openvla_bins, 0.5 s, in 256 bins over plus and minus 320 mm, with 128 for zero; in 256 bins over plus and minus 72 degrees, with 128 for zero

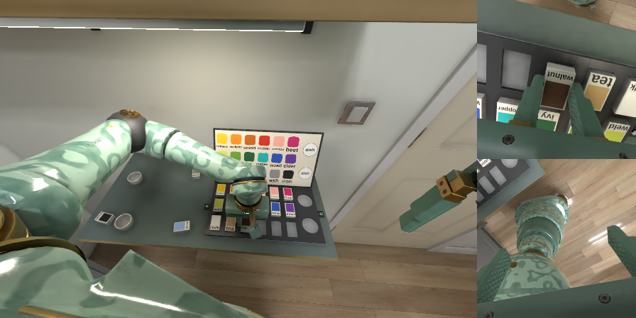R 274 96 211, 0 70 72, 91 29 -28, 110. L 23 194 548, 0 70 72, -100 -6 5, 29. Base. Head 24 46. Camera 565, 0 -69 -72

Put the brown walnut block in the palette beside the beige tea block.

128 128 128 128 128 128 255 128 131 131 128 128 128 2 128 128 128 128 128
